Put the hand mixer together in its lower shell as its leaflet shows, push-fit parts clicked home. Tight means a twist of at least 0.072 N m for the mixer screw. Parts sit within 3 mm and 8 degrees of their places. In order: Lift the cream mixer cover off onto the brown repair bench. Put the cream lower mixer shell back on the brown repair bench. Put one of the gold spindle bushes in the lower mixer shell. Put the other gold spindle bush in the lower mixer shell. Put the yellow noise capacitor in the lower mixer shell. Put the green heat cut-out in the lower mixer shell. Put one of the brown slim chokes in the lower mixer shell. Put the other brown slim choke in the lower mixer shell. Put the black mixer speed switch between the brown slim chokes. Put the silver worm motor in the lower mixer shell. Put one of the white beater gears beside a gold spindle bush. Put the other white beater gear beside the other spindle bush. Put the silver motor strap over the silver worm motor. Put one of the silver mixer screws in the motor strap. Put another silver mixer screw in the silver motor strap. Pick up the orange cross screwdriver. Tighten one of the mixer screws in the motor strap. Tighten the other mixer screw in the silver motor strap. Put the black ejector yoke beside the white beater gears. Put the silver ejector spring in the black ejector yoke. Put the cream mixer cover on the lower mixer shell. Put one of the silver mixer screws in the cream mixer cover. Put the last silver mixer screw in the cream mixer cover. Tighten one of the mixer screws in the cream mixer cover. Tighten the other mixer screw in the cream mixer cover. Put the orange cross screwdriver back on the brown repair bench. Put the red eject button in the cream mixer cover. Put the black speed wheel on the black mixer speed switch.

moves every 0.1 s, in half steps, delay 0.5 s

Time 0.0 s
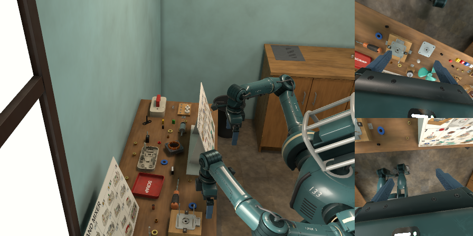C534 R565746575499600500491500600110e625707619 L533762488500600500509500400110e573718425

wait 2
R501502502
R501502506498502501500
R501504513495504502500e512514508
R503506516493506503500e517518510
R503508516493506503500e516522512
R501512517493506503500e515528515
R501516517491508504500e515534515
R500518515489506505500e516542517
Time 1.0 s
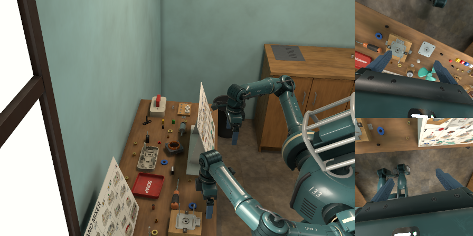C534 R566747576499600499492501600110e626708619 L533762487500600500509500400110e573718425

R499520512487504506500e514546516
R496524506486504504500e506550515
R493528499486502504500e499554513
R490528491486498504500e494556511
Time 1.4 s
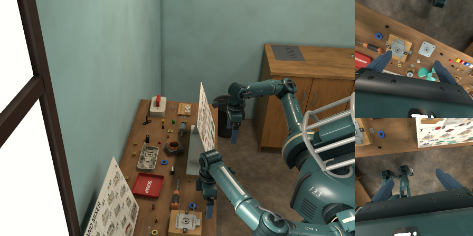C534 R566749580496600493497507600110e629713622 L533762488500600500509500400110e573718425

R486528484486494504500e484554507
R484526474486492504500e476554506
R480524465487490506500e468550501
R477520458490488507500e462548497
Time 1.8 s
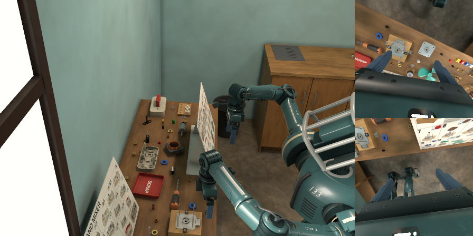C534 R565754582492598483500518598110e632724626 L533762488500600500509500400110e573718425

R476516451492486506500e454540494 Le500500500
R476510445493482505500e448528492
R476506441497480508500e444520487
R478502440499480507500e445512485
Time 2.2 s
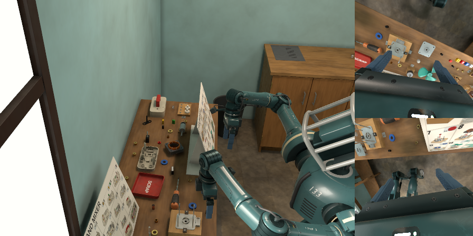C534 R562760578489595472495528596110e628736627 L533762488500600500509500400110e573718425

R483500442503482507500e447506484
R485498446506482508500e448498481
R487494451506482508500e455490483
R489492455506484508500e456488480
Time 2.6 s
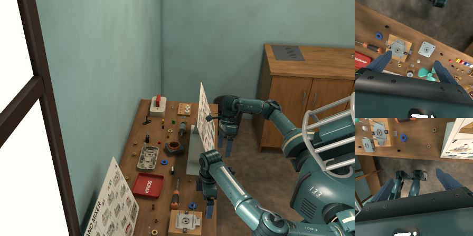C534 R557763567489593465482533593110e619745626 L533762488500600500509500400110e573718425

R491494460508486508500e461484482
R494496466507488506500e466484482
R494494472507490506500e474484485 Le500500500
R495494478507490506500e478484485
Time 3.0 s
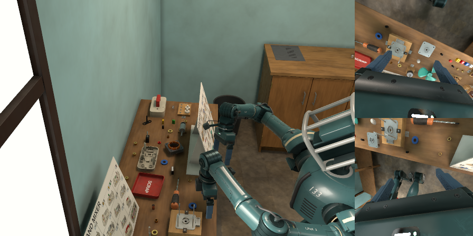C534 R553763554489593466467529590110e606747622 L533762488500600500509500400110e573718425

R496496482504492505500e484488489
R499498487503496503500e491492495
hold
hold
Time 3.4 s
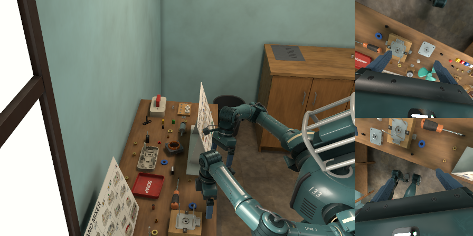C534 R551762546487595470457522587110e598743618 L533762487500600500509500400110e573718425

hold
R500496500 L500496500
R499488498e500488500 L500488500e500488500
R499476498e501474502 L500476500e500476500
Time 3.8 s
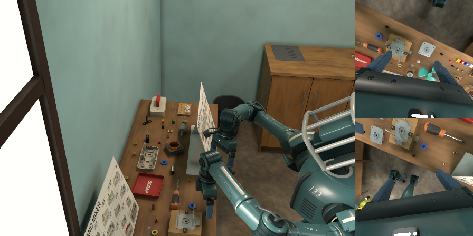C534 R551761542486595473452517586110e594741615 L533762488500600500509500400110e573718425

R500466500e503464501 L500466500e500466500
R501458502e500460500 L500458500e501460502
R500452500e497460499 L500452500e501456502
R500452500e497458499 L500452500e501456502
R500458500e500460500 L500458500e500458500
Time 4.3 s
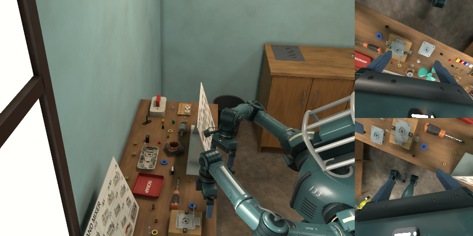C534 R550760542486595473452518586110e594739615 L533760488500600500509500400110e573717425

R500458500e500460500 L500458500e500458500
R500458500e500458500 L500458500e500458500
R500462500e503458501 L500460500e500460500
R500462500e503460501 L500462500e500462500
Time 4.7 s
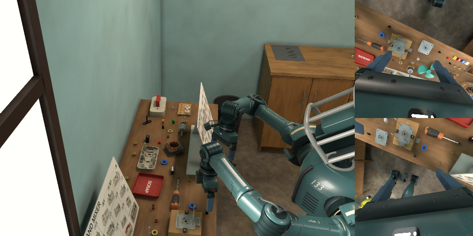C534 R551750542486595473452518586110e593731615 L533751488500600500509500400110e573709426

R500462500e500462500 L500464500e500462500
R500462500e500464500 L500462500e500462500
R500464500e501464502 L500462500e500462500
R500462500e501462502 L500464500e500462500
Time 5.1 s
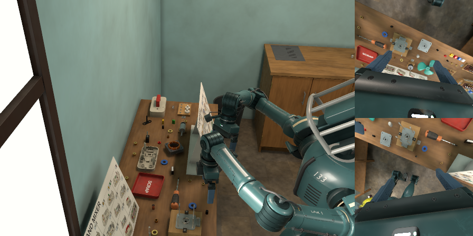C534 R551740542486595473452518586110e593721615 L533741488500600500509500400110e573699426

R500464500e501462502 L500464500e500464500
R500462500e500464500 L500462500e500464500
R500462500e500464500 L500462500e500464500
R500464500e500464500 L500464500e500464500
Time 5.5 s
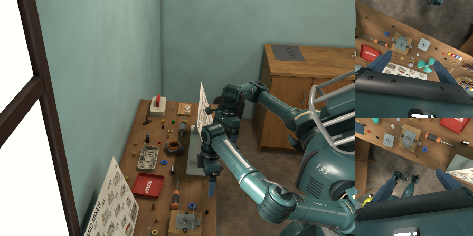C534 R551732542486595473452518586110e593713615 L533733488500600500509500400110e573690426

R500466500e501466502 L500466500e500464500
R500470500e503466503 L500470500e499466498
R500480500e506470504 L500480500e497472497
R500490500 L500492500
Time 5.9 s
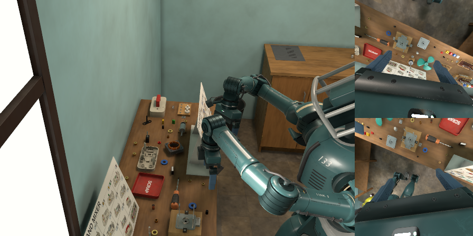C534 R551723542486595473452518586110e593704615 L533725488500600500509500400110e573682426

hold
hold
hold
hold
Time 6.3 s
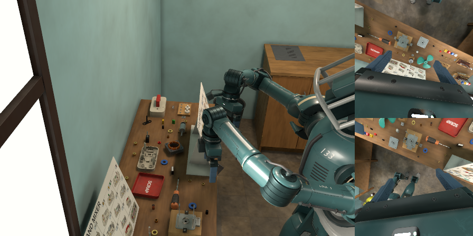C534 R551716542486595473452518586110e593696615 L533717488500600500509500400110e573674426

R500500500 L500498500
hold
B500498500
B500496500
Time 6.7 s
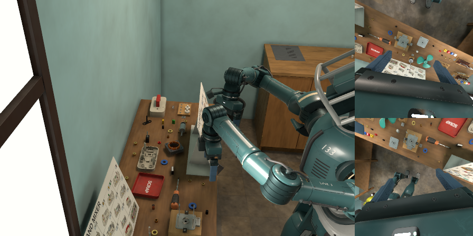C534 R551715542486595473452517586110e594694615 L533716488500600500509500400110e573673425

B500494500
B500492500
B500490500
B500489500
B500487500
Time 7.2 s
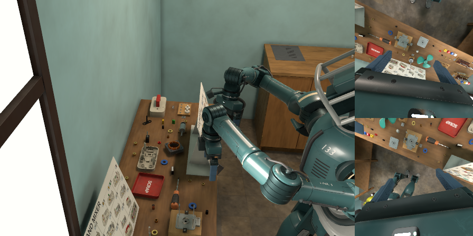C534 R551715543486595473452517586110e594694615 L533716488500600500509500400110e573672426

B500485500
B500484500
B500483500
B500481500
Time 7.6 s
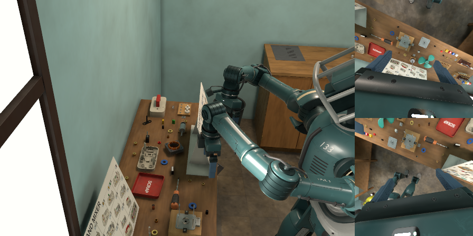C534 R550715547486595473452517586110e593694619 L533716492500600500509500400110e572672429

B500479500
B500477500
B500476500
B500475500
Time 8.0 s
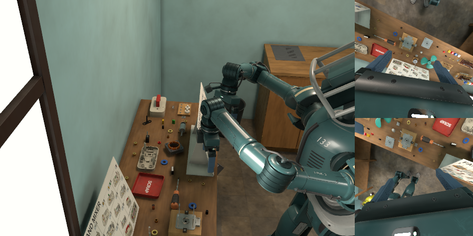C534 R550715553486595473452518586110e593694625 L532716499500600500509500400110e572672435

B500473500
B500472500
B500471500
B500469500
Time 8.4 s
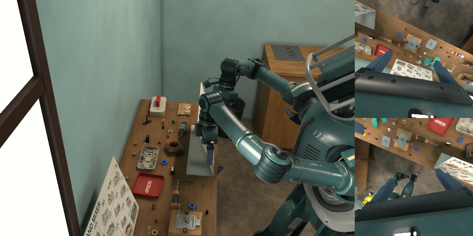C534 R549715563486595473452518586110e592694634 L531716508500600500509500400110e571672445

B500468500
B500468500
B500466500
B500465500
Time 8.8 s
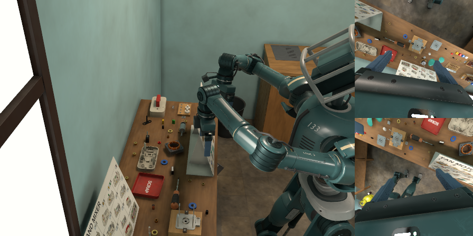C534 R548715575486595473452518586110e591694646 L530716520500600500509500400110e570672456

B500465500
B500464500
B500463500
B500462500
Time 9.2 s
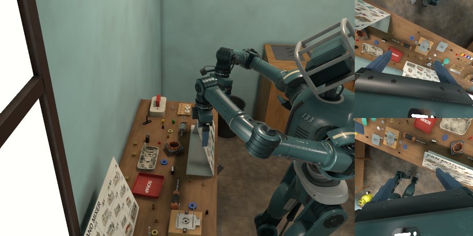C534 R547715589486595473452518586110e590694660 L529716534500600500509500400110e569672470

B500462500
B500461500
B500461500
B500461500
